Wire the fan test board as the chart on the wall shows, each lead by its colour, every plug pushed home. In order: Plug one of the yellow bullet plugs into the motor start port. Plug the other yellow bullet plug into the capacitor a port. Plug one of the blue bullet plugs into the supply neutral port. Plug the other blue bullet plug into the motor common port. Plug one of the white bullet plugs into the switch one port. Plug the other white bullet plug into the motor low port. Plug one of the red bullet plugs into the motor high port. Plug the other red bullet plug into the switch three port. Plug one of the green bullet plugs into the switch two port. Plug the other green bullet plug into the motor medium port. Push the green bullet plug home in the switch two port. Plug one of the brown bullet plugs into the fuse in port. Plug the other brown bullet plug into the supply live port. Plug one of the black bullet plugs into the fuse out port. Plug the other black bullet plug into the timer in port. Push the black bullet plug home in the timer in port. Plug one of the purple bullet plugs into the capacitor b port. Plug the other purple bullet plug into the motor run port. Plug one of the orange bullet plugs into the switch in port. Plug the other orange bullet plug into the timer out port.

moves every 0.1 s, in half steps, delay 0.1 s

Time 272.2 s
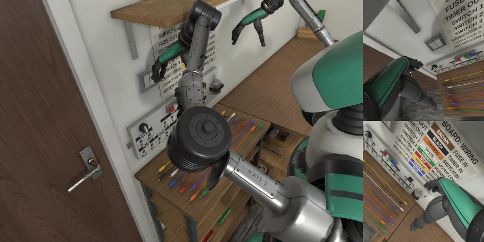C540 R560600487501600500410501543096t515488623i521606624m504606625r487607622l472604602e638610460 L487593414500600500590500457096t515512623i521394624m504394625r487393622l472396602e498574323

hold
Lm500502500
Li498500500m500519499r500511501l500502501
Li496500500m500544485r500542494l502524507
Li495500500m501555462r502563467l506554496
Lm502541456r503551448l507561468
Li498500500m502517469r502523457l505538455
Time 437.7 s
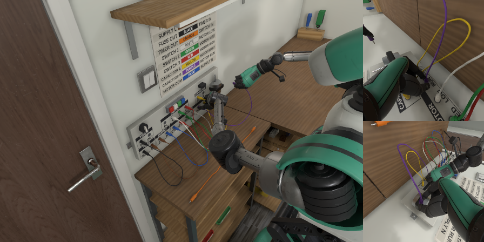C540 R555662510448553567438531427000t513537624i516559626m507545566r490542559l479541553e669615465 L509682496430555545434472430000t515465625i516445626m507455563r490456555l478458551e521637376

hold
hold
L490498502t504463482i507536479
L496496499t502476490i504523489m500500502r500502503l500501501e491492497
L500498497t501495497i501503497m500501505r500503507l500501504e489488498
L504496493t500504500i499493499m500501508r500502506l501502505e487490496
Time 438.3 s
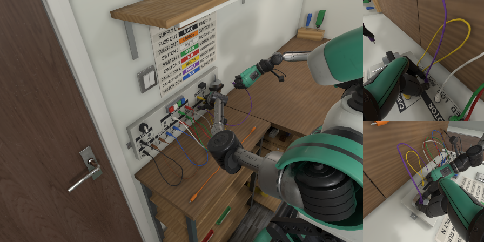C540 R554663511448553567438531427000t513537624i516559626m507545566r490542559l479541553e669615465 L509682496429554545434472430000t515464625i517444626m507455564r490457557l478459552e519636376

L518494481t500505500i498493499r500501505l500501503e478492488
R500498497 L533486468500498497500t500506500i498494499m499499504r499501504l500500502e467490480
R491498486 L541472456500494497500t500503500i499497500m499500502r499501504l500500502e464492474
R478498474 L544456448501490499500i500499500m500500502r500500503
R468496461 L535442440501484499500t500499500i500501500r500500502l500500502
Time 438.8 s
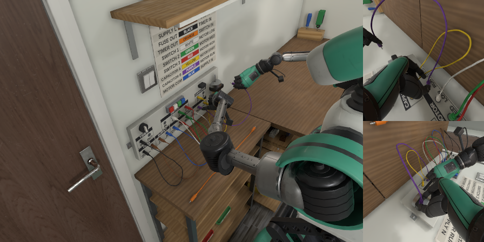C540 R554663509448554567438531427000t513537624i516559626m507545566r490542559l479541553e669615465 L515678490429555544435473429010t515470624i515436625m506455572r490460564l478460557e513634371

R460498452e479504511 L519438430501478499500i500501500m500501501
R454498443e478502512 L492452421504476498500m500501501l500500501
R452496441500498500500 L465474415504476498500
R449496438 L448488412503476500500m500500501
R447498442 L444492414503478500500l501501501e465516432
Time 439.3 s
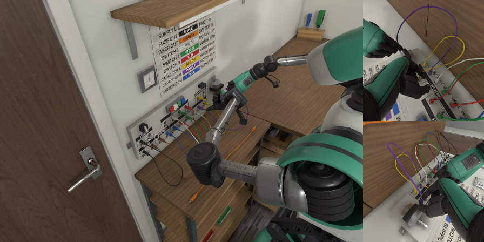C540 R542662495448554566439531427000t513537624i516559626m507545566r490542559l479541553e661617469 L515666468422554532450477416008t515469624i515437625m506456574r490460566l478460559e501635356

R445512468 L447494417503478500500
R445524495 L452494422501480499500
R450526519t501508498i501491497 L461496439501484499500
R458520530500500500500t501509498i501489497r500500499 L472498457500488500500
R468512528t501510497i501488496m500500499l500501499 L485498478500492500500
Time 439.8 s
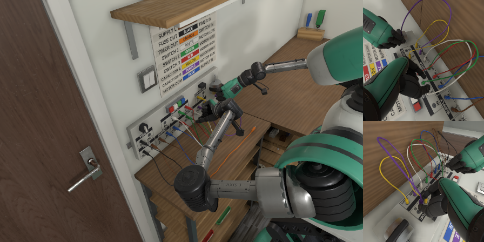C540 R528666491448554566439531427000t513536624i516559626m507545566r490542559l479541553e648622472 L502664448418554520464480409008t515469624i515437625m506456574r490460566l479461560e495637341

R478504520i501490497m500500498r500501498 L496498493
R489500512t502509497i502491497
Rt502508498i501492498m499500500
Rr500500501l501499501
Rm500500502
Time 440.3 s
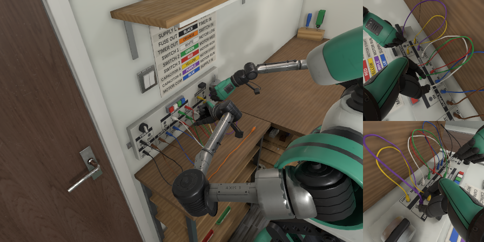C540 R524668495448554566439531427000t513536625i516558626m506545565r490543557l478542552e645623473 L501664447418554518467480408008t515469624i515437625m506456574r490460566l479461560e495637341

Rr500499501
hold
hold
hold
hold
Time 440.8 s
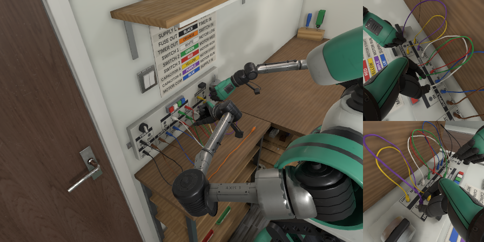C540 R524668495448554566439531427000t513536625i516558627m507545566r490542559l479540553e645623473 L501664447418554518467480408008t515469624i515437625m506456574r490460566l479461560e495637341

R492500509
R485500516
R481498518499498499500
R482498516
R486498512
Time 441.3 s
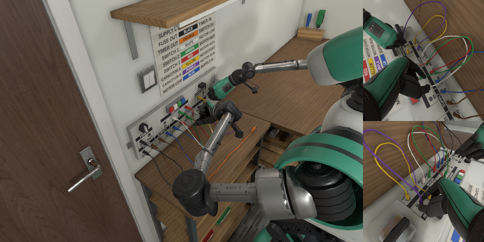C540 R521668498448554566439531427000t513536625i516558627m507545566r490542559l479540553e642624473 L501664447418554518467480408008t515469624i515437625m506456574r490460566l479461560e495637341

R493500507
R497500503
R500500503
hold
hold
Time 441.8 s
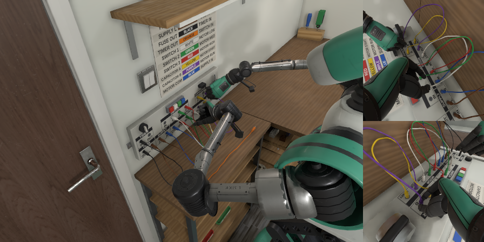C540 R519668500448554565440531426000t513536625i516558627m507545566r490542559l479540553e639624473 L501664447418554518467480408008t515469624i515437625m506456574r490460566l479461560e495637341

hold
R500500500501500499500
R494500503504500496500t501512496i502488495m500499500r499500501
R490498507507500493500t502518494i503482493r499500500
R486498512508496491500t503521492i504479491m500500498r500501498l500501499
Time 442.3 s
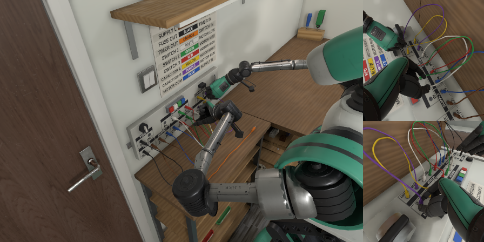C540 R519668500448554566440532427000t513536625i516558626m507545566r490542559l479540553e638624473 L501664447418554518467480408008t515469624i515437625m506456574r490460566l479461560e495637341

R483498515508494491500t503525490i504476490
R482500516507494493500t504528488i505473488m500501498r500501498l500501498
R481500518504496496500t504530486i504470485m500501498
Rt504532484i504466481
Rt505535482i507463479
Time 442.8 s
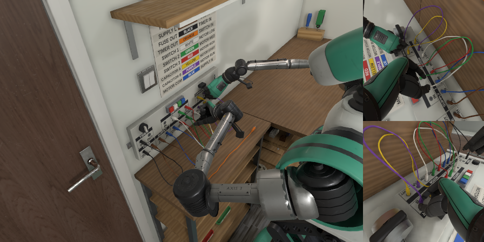C540 R516668502449554567446541426000t513538624i516558626m507545563r490543557l478542551e633624473 L502664446418554518467480408008t515469624i515437625m506456574r490460566l479461560e495637341

Rr500500499
hold
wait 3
R495500506t502519493i503480492
R497500503t500501500i500499500
R500500500t500499500i499501500
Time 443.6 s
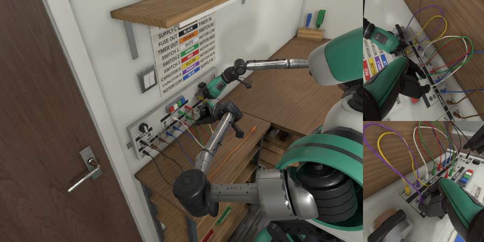C540 R516668502449554567446541426000t514538624i519558627m507545563r490543556l478542551e633624474 L501664446418554518467480408008t515469624i515437625m506456574r490460566l479461560e494637341

R504500496t500498500i498501500 L499500499501500501500
R519496482t500498499i499501499e523490502 L498502487504496501500
R536488468500502500500t500498499i499502499e540482502 L498506476509490503500
R551472457499512504500t501495500i498504499m500499504r500500503l500499503e558484497 L499510463513484507500
R558460456499522510500i499503500m500500504r500499504 L500510453517482508500
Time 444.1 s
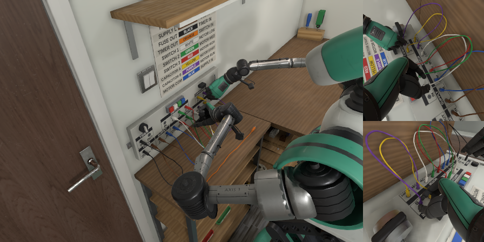C540 R520667499450554568446541427003t513535624i517561626m507545563r490543556l478542551e638622474 L500665444417553517470483406008t515469624i515437625m506456574r490460566l479461560e494639338

R560466460500530514500i499501500m500500505r500498507l501498506 L497512448517480508500
R556478464501532517500t501499501m500497505 L496514446517478508500
R547496470502530521500t501500500m500498505r500500503l500500503 L494514448519478509500
R543512475506528525500m499500505r500500502l500500502 L496514449519478509500e503518473
R540520475507528528500r500500502l500500502 L497512448519478509500
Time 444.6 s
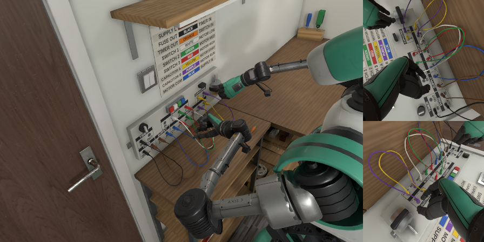C540 R535660489461547579424532444008t514530625i515563626m507542570r490541563l479540557e655620471 L499668430411544509489498401008t515469624i515437625m506456574r490460566l479461560e495645329

R540520475507526528500m500500502 L496512446519476509500
R540520475507526528500m500500501r500500502 L496512446520476508500
R540520475507528528500m500500501 L496514446519478509500
R540522475508528527500 L494514448519478509500
R540522478508526527500 L496514449517476508500
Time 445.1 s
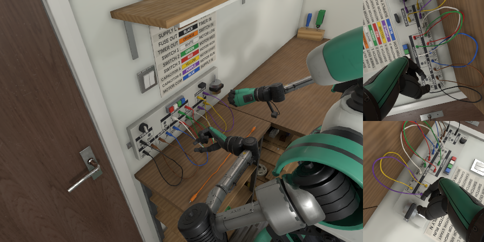C540 R547664483473534590406512467007t515531624i515563626m506543574r490541566l479540559e663625467 L498671415407537498508516402008t515469624i515437625m506456574r490460566l479461560e498650322

R540520478507526528500 L494514448517476508500
R539520476507528528500 L494516448516474507500e510512487
R537522475506530525500 L493520449514472502500e514518488
R536524476504530523500 L493524452510472498500e528532482
R533530482499532518500 L492528456505472494500e533540479
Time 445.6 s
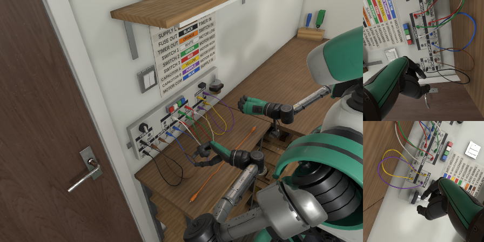C540 R560670477491525597401486494008t515531624i515563626m506544574r490541566l479540559e663636463 L496676399408534480531533411008t515469624i515437625m506456574r490460566l479461560e503656315

R528534485495534514500e466548493 L492528462502472489500e535538483
R521538489487536507500 L491530472498474484500e534534490
R515540492483536503500 L491530478495476482500e534530493
R510542495479534499500 L491530480494478480500e534530496
R507540498476532496500 L491530483492480479500e535530498
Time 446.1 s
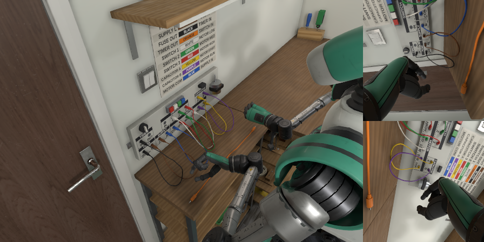C540 R567679474516533593405478524008t515531624i515563626m506544574r490541566l479540559e656646461 L495684391419544461553528420008t515469624i515437625m506456574r490460566l479461560e510664313

R506540500474530495500 L490530485492480479500e535528500
R504540501476530496500 L490530485492480482500e537526502
R504546504476530496500 L490538488495480485500e540528504
R503550503480528498500 L491544492497482486500e541528506
R500550503486520500500 L493542499498488493500e540524504
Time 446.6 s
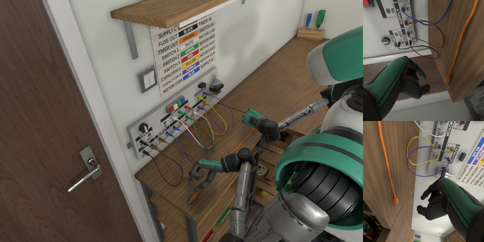C540 R569691473542551575416490553008t515531624i515563626m506544574r490541566l479540559e647654458 L493693386437554444572512431008t515469624i515437625m506456574r490460566l479461560e520671313

R496546504493514502500 L496534502500494497500e535518503
R497528503 L499520501e521510501
Le508504500
L500498500501500501500
L500498500
